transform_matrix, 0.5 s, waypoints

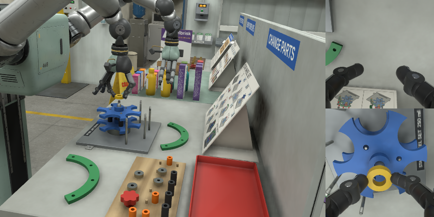R 388 7 163, 0 -1 -100, -99 11 0, 27, tips 0 -24 144, 23 87 141, 0 21 146, -23 78 145. L 539 267 174, 0 -1 -100, 0 100 -1, 41, tips 0 30 145, 23 -102 129, 0 -28 146, -23 -100 131. Base. Camera 704 -1021 495, -13 93 -34, 98 16 6
right matrix: -0.112 -0.994 -0.003 0.388 -0.994 0.112 -0.013 0.007 0.013 0.001 -1.000 0.163; gripper: 0.027; thumb: 0.000 -0.024 0.144; index: 0.023 0.087 0.141; middle: 0.000 0.021 0.146; ring: -0.023 0.078 0.145
left matrix: -1.000 -0.002 0.000 0.539 -0.002 1.000 -0.011 0.267 0.000 -0.011 -1.000 0.174; gripper: 0.041; thumb: 0.000 0.030 0.145; index: 0.023 -0.102 0.129; middle: 0.000 -0.028 0.146; ring: -0.023 -0.100 0.131
base: 0.000 0.000 0.000

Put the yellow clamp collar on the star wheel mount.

right matrix: -0.112 -0.994 0.000 0.388 -0.994 0.112 -0.006 0.006 0.006 0.000 -1.000 0.144; gripper: 0.012; thumb: 0.000 -0.018 0.143; index: 0.023 0.089 0.140; middle: 0.000 0.013 0.144; ring: -0.023 0.079 0.145
left matrix: -1.000 -0.002 0.000 0.539 -0.002 1.000 -0.010 0.267 0.000 -0.010 -1.000 0.174; index: 0.023 -0.102 0.130; ring: -0.023 -0.104 0.128
